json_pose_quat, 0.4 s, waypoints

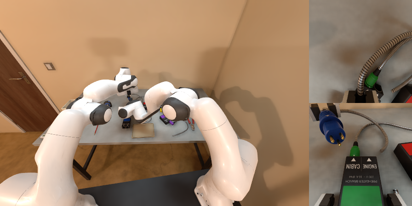R 692 95 879, 81 -13 -57, -17 -99 -1, 75. L 813 128 947, -3 4 -100, 30 -95 -4, 13. Camera -78 -12 1528, 79 -11 -61, -13 -99 0
{"right": {"position": [0.692, 0.095, 0.879], "rotation": [0.036, 0.884, -0.076, 0.460], "gripper": 0.075}, "left": {"position": [0.813, 0.128, 0.947], "rotation": [0.020, -0.988, -0.150, 0.010], "gripper": 0.013}}

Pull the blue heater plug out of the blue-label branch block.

{"right": {"position": [0.692, 0.094, 0.873], "rotation": [0.036, 0.884, -0.075, 0.460]}, "left": {"position": [0.813, 0.128, 0.943], "rotation": [0.021, -0.988, -0.150, 0.009], "gripper": 0.000}}
